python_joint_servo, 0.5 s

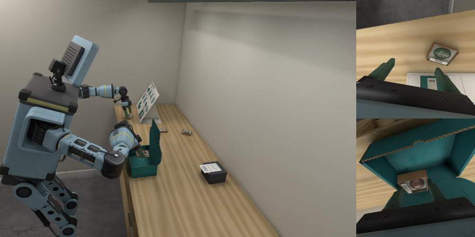R joints 90 35 -79 119 42 -92 81, 511 -129 966, 56 -3 -83, 5 100 0, 57. L joints 68 67 -45 75 80 -79 -21, 526 547 921, 23 -10 -97, 38 93 -1, 104. Torso joints 462. Base. Camera 248 -1319 1754, 33 85 -41, 94 -32 10
right.servo_j([1.573, 0.619, -1.385, 2.073, 0.731, -1.606, 1.420])
right.gripper.move(0.057)
left.servo_j([1.193, 1.172, -0.780, 1.317, 1.390, -1.375, -0.360])
left.gripper.move(0.104)
torso.move(0.462)
base.move(0.000, 0.000, 0.000)

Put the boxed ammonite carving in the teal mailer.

right.servo_j([1.581, 0.538, -1.406, 2.007, 0.681, -1.583, 1.400])
right.gripper.move(0.052)
left.servo_j([1.253, 1.117, -0.761, 0.981, 1.393, -1.380, -0.651])
